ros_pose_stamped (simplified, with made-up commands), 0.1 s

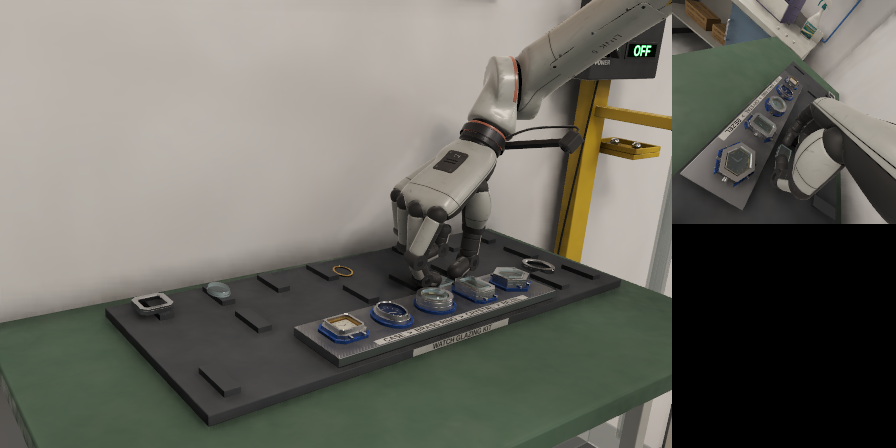R 566 359 14, 0 0 -100, -41 91 0, 8, tips 25 45 155, 25 87 157, 9 61 97, -14 57 86, -30 57 78. Base. Camera -233 758 370, 91 -28 -30, -28 -96 5
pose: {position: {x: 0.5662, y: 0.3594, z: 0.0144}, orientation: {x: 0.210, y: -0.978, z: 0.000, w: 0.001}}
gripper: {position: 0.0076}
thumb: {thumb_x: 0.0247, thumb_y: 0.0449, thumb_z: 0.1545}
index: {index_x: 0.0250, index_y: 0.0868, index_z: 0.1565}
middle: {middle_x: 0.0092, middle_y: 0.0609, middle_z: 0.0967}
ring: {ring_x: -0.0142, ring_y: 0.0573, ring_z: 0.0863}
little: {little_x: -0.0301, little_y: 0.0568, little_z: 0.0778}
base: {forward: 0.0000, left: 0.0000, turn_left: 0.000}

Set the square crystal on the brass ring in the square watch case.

gripper: {position: 0.0000}
thumb: {thumb_x: 0.0254, thumb_y: 0.0539, thumb_z: 0.1506}
index: {index_x: 0.0261, index_y: 0.0780, index_z: 0.1526}
middle: {middle_x: 0.0092, middle_y: 0.0611, middle_z: 0.0939}
ring: {ring_x: -0.0143, ring_y: 0.0581, ring_z: 0.0835}
little: {little_x: -0.0297, little_y: 0.0576, little_z: 0.0757}
